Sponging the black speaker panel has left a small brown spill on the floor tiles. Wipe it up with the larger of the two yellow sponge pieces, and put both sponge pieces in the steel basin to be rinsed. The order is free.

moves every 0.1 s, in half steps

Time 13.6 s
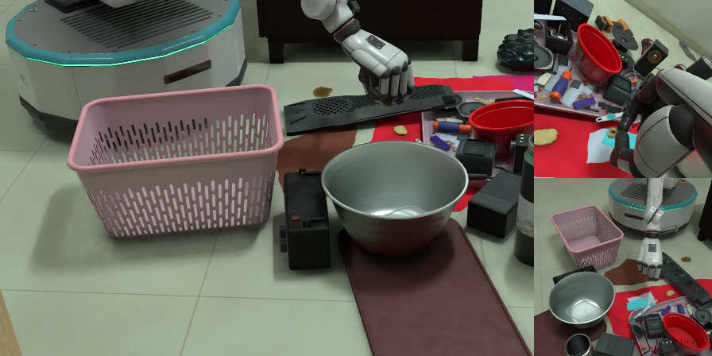C533 R555721669507600496584492447000t525554655i527572657m509563594r486559584l470558576e469575714

R491434415498510496500
R490440413497510495500
R491446411496512496500
R488454405496512496500
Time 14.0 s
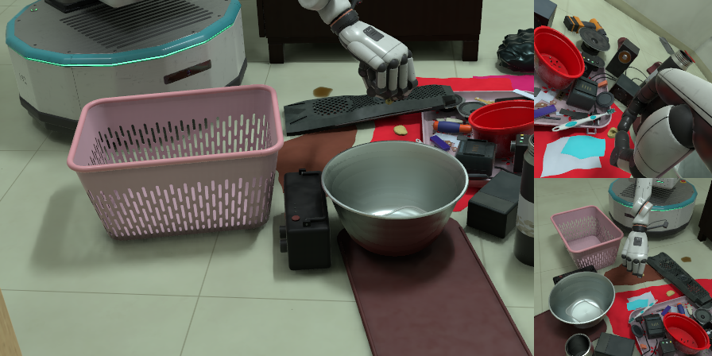C533 R553708650510599494580489440000t525554655i527572657m509563594r486559584l470558576e463570709

R491460402496512496500
R489470398496512496500
R490478400495510494500
R487486397495512494500
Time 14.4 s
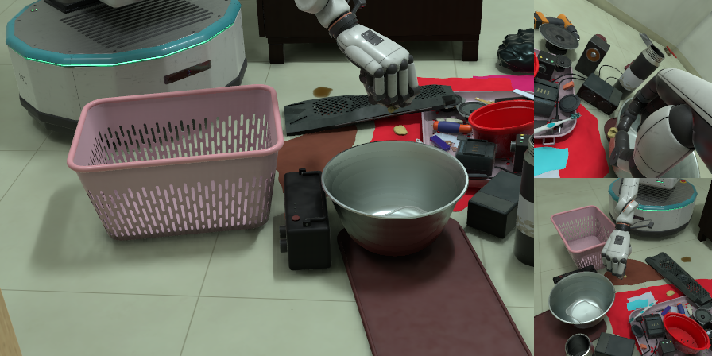C533 R551701625513599490573484434000t525554655i527572657m509563594r486559584l470558576e459573702

R487492397493512495500
R488496394492510493500
R488500394492510493500
R488512394491510491500
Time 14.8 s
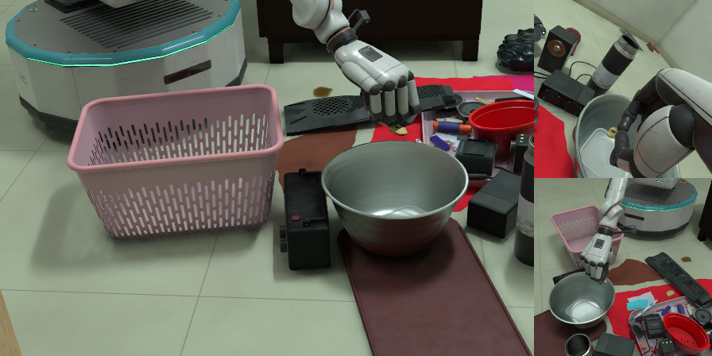C533 R549701603515598485566478428000t525554655i527572657m509563594r486559584l470558576e457584695

R489528403489508492500
R489556425489506492500
R493580454491502491500
R494592474491502491500
